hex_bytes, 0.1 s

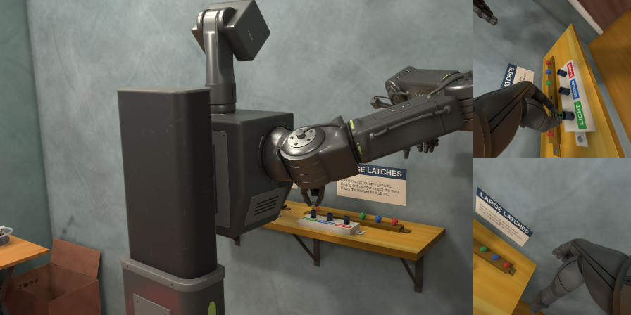R 446 266 1306, 0 100 0, 67 0 74, 81, tips 13 -10 103, 18 89 104, 3 90 105, -11 90 102, -24 88 86. L 208 439 1455, 5 94 34, -99 0 15, 1, tips 13 -29 105, 13 -49 106, 6 -37 57, -8 -35 50, -18 -34 46. Camera 504, -1 20 98, 100 3 0

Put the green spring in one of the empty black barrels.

80080080080080080000080080080080080080080080080080080080080080080080A7F9814800800800FFF800800800800800800800800800800800800800800800
